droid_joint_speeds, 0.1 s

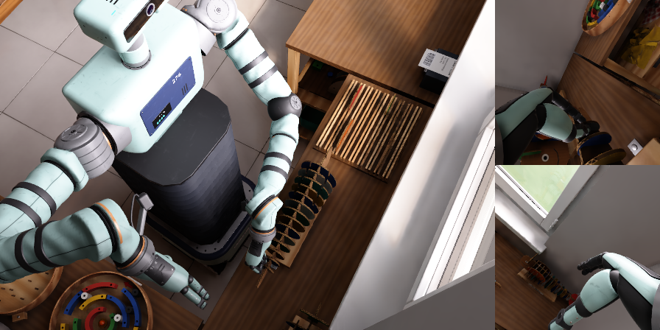R joints 119 100 -76 111 -113 102 -172, 430 -333 1279, 0 0 -100, 100 0 0, 81, tips 13 -10 103, 18 89 104, 3 90 105. L joints 60 5 -57 76 60 -67 1, 467 -165 863, 29 3 -96, -11 99 0, 0, tips 13 -31 105, 14 -47 106, 6 -37 58. Torso joints 270. Base. Camera 649 -350 2091, -28 30 -91, 81 58 -7

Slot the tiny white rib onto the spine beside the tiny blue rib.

[0.00, 0.00, 0.00, 0.00, 0.00, 0.00, 0.00, 0.00, 0.000, 0.000, 0.000, 0.000, 0.000, 0.000, 0.000, 0.000, 0.000, 0.13, 0.12, 0.11, 0.28, 0.21, -0.32, 0.20, 0.96, -0.001, 0.014, 0.000, -0.004, -0.013, 0.001, 0.000, 0.000, 0.000, 0.000, 0.000, 0.000, 0.00]
